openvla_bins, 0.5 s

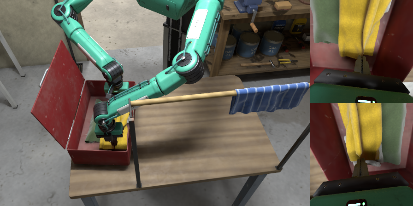R -171 -5 1333, 6 64 77, -100 2 7, 2. L -181 176 1203, 10 64 76, 99 -4 -10, 2. Base. Camera 1091, 0 -64 -77

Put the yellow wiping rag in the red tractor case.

134 129 128 127 132 125 39 134 128 128 127 129 126 28 128 128 128
